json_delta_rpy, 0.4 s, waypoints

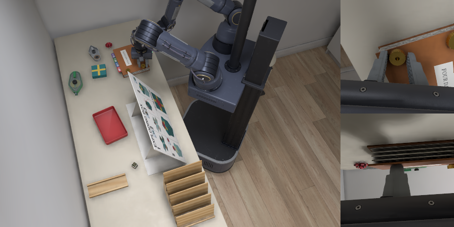R 533 44 44, 54 68 -49, -78 63 0, 0. L 437 163 46, 0 0 -100, 91 42 0, 31. Base. Camera -200 1134 1394, 23 -47 -85, -90 -44 0

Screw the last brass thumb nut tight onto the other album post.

{"right": {"position": {"x": -1.0, "y": -0.7, "z": -4.2}, "rotation": {"roll": -0.5, "pitch": 0.6, "yaw": 0.0}}, "left": {"position": {"x": 0.1, "y": 0.7, "z": -0.3}, "rotation": {"roll": 0.0, "pitch": 0.1, "yaw": 52.6}}, "base": {"forward": 0.0, "left": 0.1, "turn_left": 0.0}}
